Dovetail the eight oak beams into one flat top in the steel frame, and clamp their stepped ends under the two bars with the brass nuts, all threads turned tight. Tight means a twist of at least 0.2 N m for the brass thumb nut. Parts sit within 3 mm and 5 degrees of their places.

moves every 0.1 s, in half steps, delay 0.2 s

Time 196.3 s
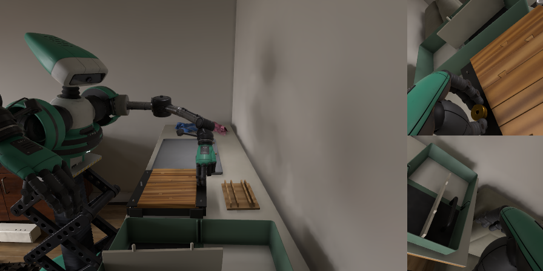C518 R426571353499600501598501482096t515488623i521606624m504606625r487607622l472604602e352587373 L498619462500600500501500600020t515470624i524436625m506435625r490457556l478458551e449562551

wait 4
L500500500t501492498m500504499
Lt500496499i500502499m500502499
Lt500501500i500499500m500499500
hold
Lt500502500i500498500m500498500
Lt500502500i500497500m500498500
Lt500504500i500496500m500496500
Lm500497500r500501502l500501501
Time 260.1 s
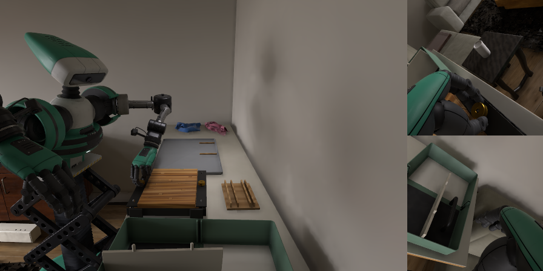C518 R427571353499600501598501482096t515488623i521606624m504606625r487607622l472604602e352587373 L440621462501600499540500592016t518468624i525435625m505438625r490457556l478458551e447563567

Lt500501500i500499500
Lt499502500i500498500m501498500
Lt499502500i500498500m500498500
Lt498506500i500494500m500494500r500501502l500501501
Lt497509500i500494500m500491500r500502504l500502504
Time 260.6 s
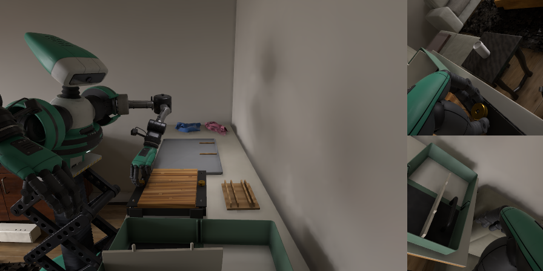C518 R427571353499600501598501482096t515488623i521606624m504606625r487607622l472604602e352587373 L440620462501600499540500591023t518472624i525433625m506435625r490457556l478458551e447563567

Lt498507500i499496500r500504505l500501503
Lt498503500m501497500r500502506l501501505
L500500500r500500504
Lr500499503l500500503
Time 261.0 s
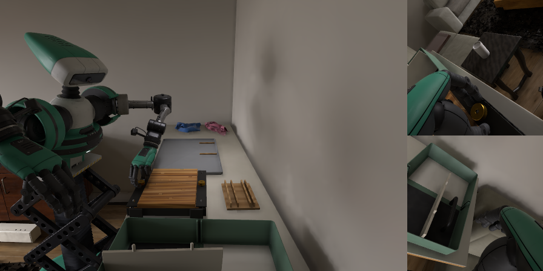C518 R427571353499600501598501482096t515488623i521606624m504606625r487607622l472604602e352587373 L440620462501600500541500591037t516479624i524428625m506427625r490460560l478460554e447563567

Lr500500502l500500502
L500496500r500500502l500500502
L500494500r500500502
hold
hold
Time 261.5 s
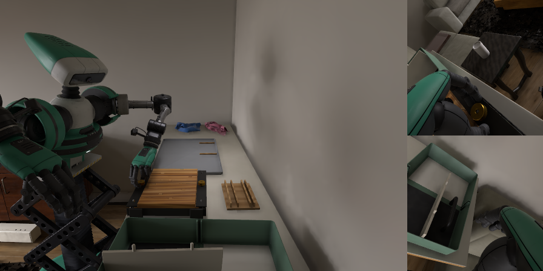C518 R427571353499600501598501482096t515488623i521606624m504606625r487607622l472604602e352587373 L440620462501600500541500591036t515479624i524428625m506428625r490460564l478460558e447563567

L500494500t500501500i500499500m500499500l501501501
L500470500t500506500i500494500m500494500
L499442504t500512500i500488500m500488500
L507414523500492500500t500516500i500485500m500484500e492460528
